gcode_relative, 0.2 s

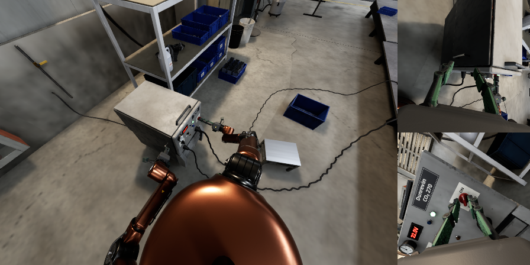R 495 -710 561, 100 3 0, 3 -69 -72, 26. L 520 -243 712, 45 -50 -74, -13 -86 50, 60. Camera 150 -60 1531, 26 -45 -85, -87 -50 0

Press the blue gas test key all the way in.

T1 G91 G1 X-16.2 Y5.3 Z0.3 A-0.6 B0.2 C0.0 S0.0
T2 G91 G1 X0.0 Y0.1 Z0.0
